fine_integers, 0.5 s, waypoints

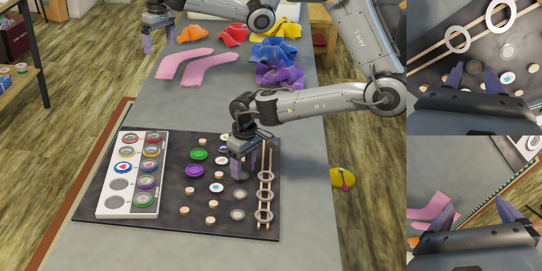R 490 -188 237, 0 0 -100, 57 82 0, 94. L 165 209 40, 0 0 -100, 60 80 0, 50. Base. Camera 120 1257 859, 13 -82 -56, -99 -15 -1
49027,-18814,23746,-9454,-29950,10,9400,16546,20929,4008,-10003,-29759,-25,5007,0,0,0

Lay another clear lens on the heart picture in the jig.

49034,-18817,23752,-9455,-29950,10,9400,16550,20917,2986,-10019,-29747,-41,3607,3,9,0
